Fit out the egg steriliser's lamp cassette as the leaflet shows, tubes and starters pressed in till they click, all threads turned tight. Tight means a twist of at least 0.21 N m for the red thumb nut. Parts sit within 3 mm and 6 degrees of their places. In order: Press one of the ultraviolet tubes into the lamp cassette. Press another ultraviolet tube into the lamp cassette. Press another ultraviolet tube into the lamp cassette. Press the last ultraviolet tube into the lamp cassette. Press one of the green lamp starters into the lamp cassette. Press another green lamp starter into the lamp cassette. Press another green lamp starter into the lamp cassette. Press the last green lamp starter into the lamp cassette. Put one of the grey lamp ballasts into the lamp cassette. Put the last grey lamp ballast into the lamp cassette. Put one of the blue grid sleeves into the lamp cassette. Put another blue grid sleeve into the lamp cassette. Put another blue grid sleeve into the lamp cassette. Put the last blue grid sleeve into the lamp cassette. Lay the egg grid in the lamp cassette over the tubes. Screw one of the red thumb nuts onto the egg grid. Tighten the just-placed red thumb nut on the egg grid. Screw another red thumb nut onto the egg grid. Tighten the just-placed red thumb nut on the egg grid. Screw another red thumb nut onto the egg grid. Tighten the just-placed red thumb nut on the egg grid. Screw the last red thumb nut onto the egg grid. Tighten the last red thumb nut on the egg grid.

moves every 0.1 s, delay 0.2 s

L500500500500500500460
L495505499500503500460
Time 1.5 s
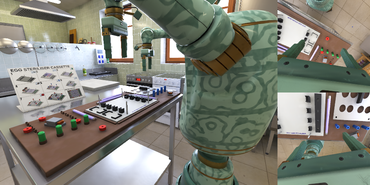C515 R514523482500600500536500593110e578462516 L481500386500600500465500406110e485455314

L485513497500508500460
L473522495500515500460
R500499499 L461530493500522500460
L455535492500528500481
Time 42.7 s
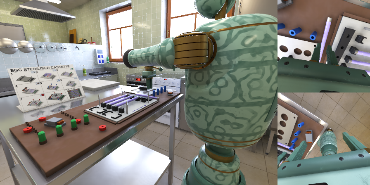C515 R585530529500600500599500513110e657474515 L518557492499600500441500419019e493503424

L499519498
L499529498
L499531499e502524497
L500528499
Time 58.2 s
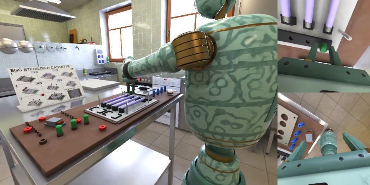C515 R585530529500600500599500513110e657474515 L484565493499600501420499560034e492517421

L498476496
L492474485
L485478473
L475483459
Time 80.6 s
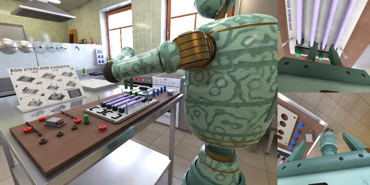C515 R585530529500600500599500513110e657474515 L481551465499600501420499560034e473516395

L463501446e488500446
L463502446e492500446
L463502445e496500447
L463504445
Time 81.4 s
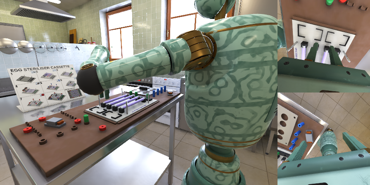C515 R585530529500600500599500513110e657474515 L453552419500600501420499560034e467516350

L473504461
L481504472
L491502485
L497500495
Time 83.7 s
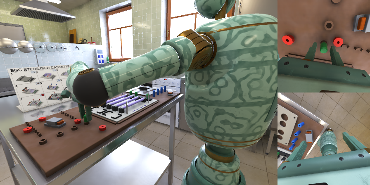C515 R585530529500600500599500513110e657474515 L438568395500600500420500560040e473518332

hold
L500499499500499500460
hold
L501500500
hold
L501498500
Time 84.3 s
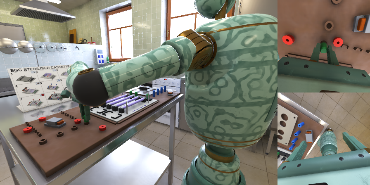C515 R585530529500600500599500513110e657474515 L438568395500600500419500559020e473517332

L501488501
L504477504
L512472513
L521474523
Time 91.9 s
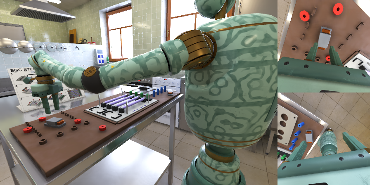C515 R585530529500600501599500513110e657473515 L402557392501600501529499596035e466517362

hold
hold
L500507501500501500524
L501516500
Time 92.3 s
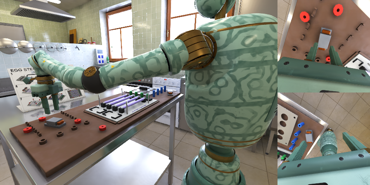C515 R585530529500600500599500513110e657473515 L402557393500600501529500596035e466517362

L501524500
L500527500
L500524500
L500518500
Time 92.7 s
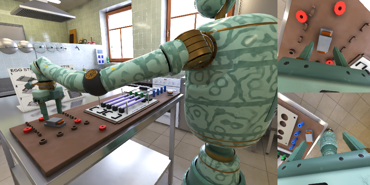C515 R585530529500600500599500513110e657473515 L402564393500600500530500595059e467520362

L500509500
hold
hold
hold
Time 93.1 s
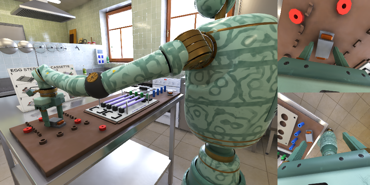C515 R585530529500600500599500513110e657473515 L402570393500600500530500595059e468522363

hold
hold
L500499499
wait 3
L501499500500500500460
L501499500500500500460
L500500499500500500461
hold
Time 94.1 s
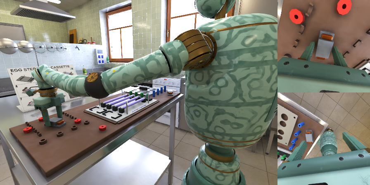C515 R585530529500600500599500513110e657473515 L402570393500600500530500595039e468522363

L501493500
L503482502500501500500
L511472509500504501500
L523466518500506500500
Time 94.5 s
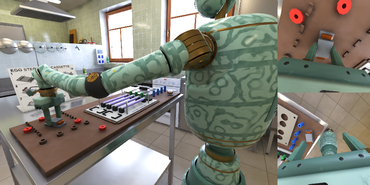C515 R585530529500600500599500513110e657473515 L402570393500600500530500595040e468522363

L534470527500508500500
L541477535500510500500
L547486539500512499500
L549491541500512499500
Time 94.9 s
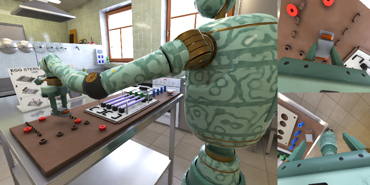C515 R585530529500600500599500513110e657473515 L410558400499600500537500593040e468522360

L549495540500511499500e498496505
L547498539500510499500e499497509
L541500533500508499500e500500512
L532500526501506499500e501502512
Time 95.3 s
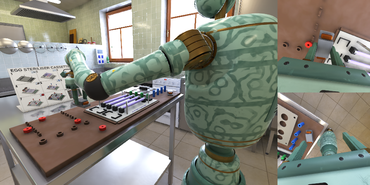C515 R585530529500600500599500513110e657473515 L428555417499600500552501586040e468523360

L520500516
hold
L502499501500501500500
hold
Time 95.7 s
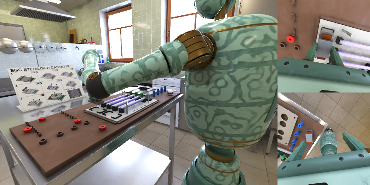C515 R585530529500600500599500513110e657474515 L441555428499600500559500581040e468523365

hold
L501511499
L501522499
L501524499
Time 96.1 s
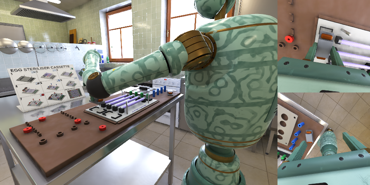C515 R585530529500600500599500513110e657474515 L441556429499600500560500580040e468523365

L501518500
L501513500
L501510499
hold
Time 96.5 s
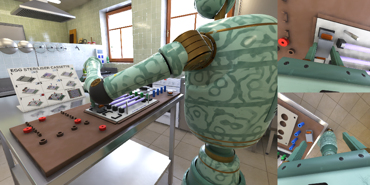C515 R585530529500600500599500513110e657474515 L441565429499600500560500580040e470529365

L500500499
hold
hold
R507500506500505500500 L500500500500500500514
R515500513499509500500
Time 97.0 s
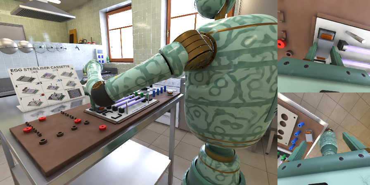C515 R585530529500600500599500513110e657474515 L441567428499600500560500580040e471531365

R518500516499511500500 L501498500
R516499514500510500500 L501495500
R509499508 L501485500500501500500
L504476502500502500500
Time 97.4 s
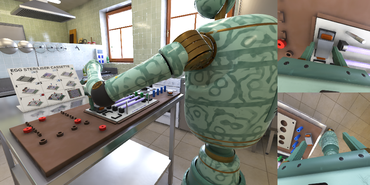C515 R590530533500600499600500503110e660476515 L441567429500600500560500580054e471530365

L515474508500505500500
L527478515500508500500
L540483523500512500500
L550487529500515500500
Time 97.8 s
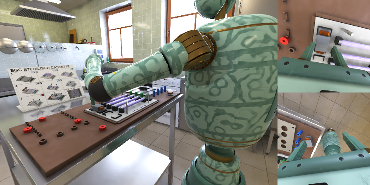C515 R592530536500600500600500498110e662476514 L444559430499600500562500578054e469526365

L555491531500517500500
L556495532500518499500
R501499499 L556497532500519499500
L556498532500520499500e510494537
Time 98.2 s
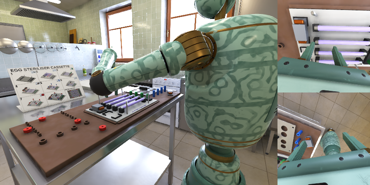C515 R592530536500600500600500498110e662476514 L465554444498600500579501561054e469522377

L557499533500520500500e513493539
L556501533500520500500
L556503532500520499500
L556502532501519499500
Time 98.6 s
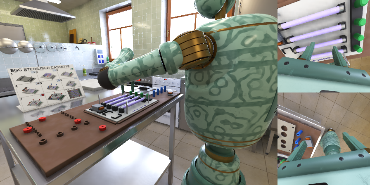C515 R592530535500600500600500498110e662476514 L485553457499600500592501540054e472520389

L556503532501518500500
L556504532501518500500
L555504531500517500500
L551505529500515499500
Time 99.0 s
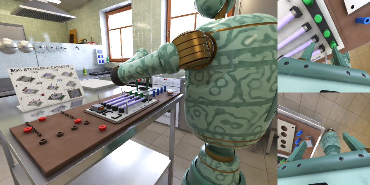C515 R592530536500600500600500498110e662476514 L507555471499600500599501513054e482521408

L540504523501511499500
L528503516501507500500
L514502508501503500500
L505501503
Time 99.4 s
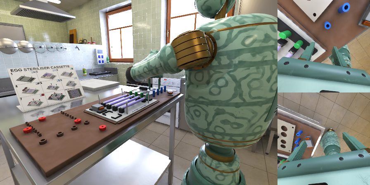C515 R592530536500600500600500498110e662476514 L527557484499600499600501492054e497522422

hold
hold
hold
hold
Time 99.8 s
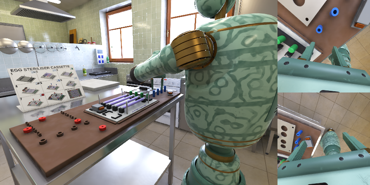C515 R592530536500600500600500498110e662476514 L531558487499600500599501489054e501522425

B500498500
B500490500
B500480500
B499469500
B499461500
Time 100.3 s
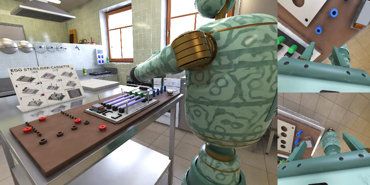C515 R593530537500600500600500498110e663476515 L532557488500600500599500489054e502522425

B499456500
B499454500
R500500500 B499455500
B499457500
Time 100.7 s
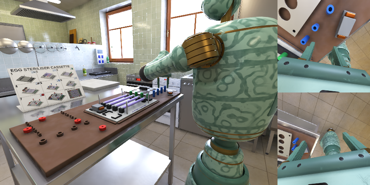C515 R608530550500600500600500498110e678476528 L547558501499600500599501489054e516522439

L500499499 B499463499
B499472499
B499483500
B500493500
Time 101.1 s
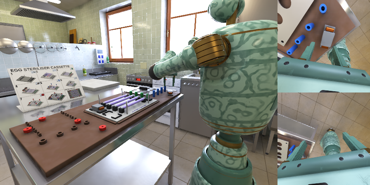C515 R620530560500600500600500498110e687476537 L558557511499600500599501489054e526522447

hold
hold
hold
hold
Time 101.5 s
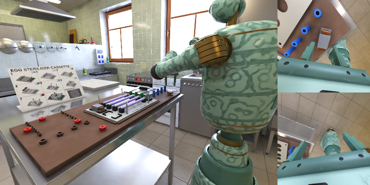C515 R621530561500600500600500498110e691476540 L560557512499600500599501489054e529522450

L501507499500500500506
L500516499
L500524499
L501527499
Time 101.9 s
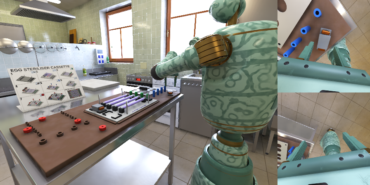C515 R621530561500600500600500498110e691476540 L560559512499600500599501489060e529523450

L501524499
L500518499
L500509500
hold
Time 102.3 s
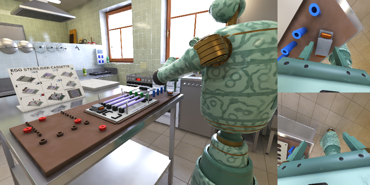C515 R621530561500600500600500498110e691476540 L560570512499600500599501489060e532531448

hold
hold
L500500499500500500460
L500500499500500500460
L500500499500500500460
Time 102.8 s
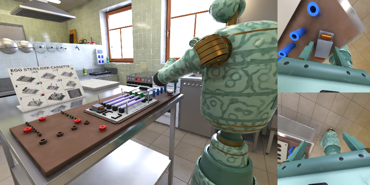C515 R621530561500600500600500498110e691476540 L560571512499600500599501489060e533532448

L500499499500500500490
L499492499500499500490
L498480497500498500490
L495467495500497500500
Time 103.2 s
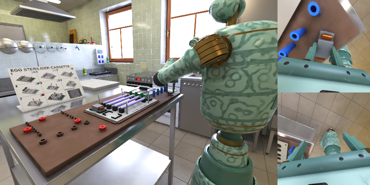C515 R621530561500600500600500498110e691476540 L560571512499600500599500489040e533532447

L492457491500495500500
L485453485500492500500
L479454479500491500500
L472458473500491500500
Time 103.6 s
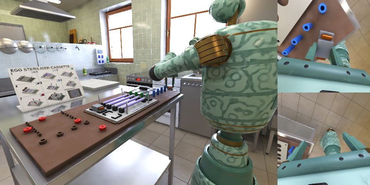C515 R621530561500600500600500498110e691476540 L558557509500600500600500495040e527524448

L466462468500490500500e463469473
L462466463499488500500e462473465
L459471459499488500500
L457476458499487500500
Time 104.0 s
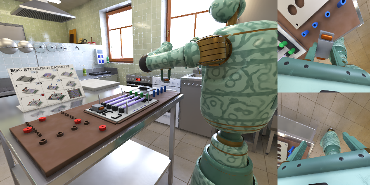C515 R621530561500600500600500498110e691476540 L546541497500600501600500509040e513510440

L456480457500487500500
L454484456500487500500
L454488455499486500500
L454492455499486500500
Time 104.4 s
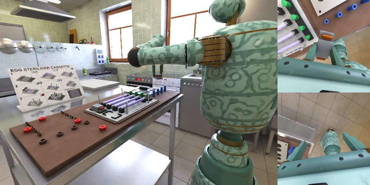C515 R621530561500600500600500498110e691476540 L529533479500600501596500527040e499501421

L454495455500487500500e488492441
L453498455500487500500
L453501454499486500500
L454505454499486501500
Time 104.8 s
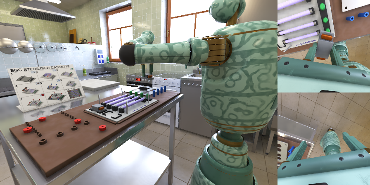C515 R621530561500600500600500498110e691476540 L511530460500600501589500545040e493497397

L454508455500487501500
L455512456500487501500
L455516456500487500500
L457521457500488500500
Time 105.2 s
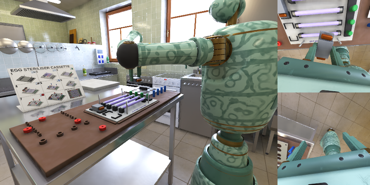C515 R621530561500600500600500498110e691476540 L493534441500600501579500561040e494498374

L458525459500489500500
L461529462499490501500
L464531465499490501500
L471529471500492501500
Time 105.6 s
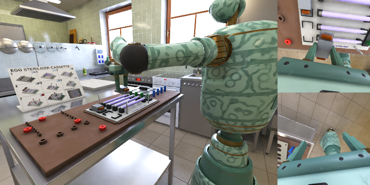C515 R621530561500600500600500498110e691476540 L476543423501600501568499573040e499501357

L479523478500494501500
L487514487
L495506495500499500500
L499500499
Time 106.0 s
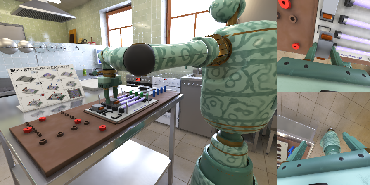C515 R621530561500600500600500498110e691476540 L465555411500600500560500580040e503502350

hold
hold
L501511500
L501522500
L501524500
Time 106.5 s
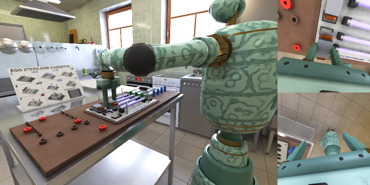C515 R621530561500600500600500498110e691476540 L464556411500600500560500580040e503502350

L501517500
L501512499
L501509499
hold
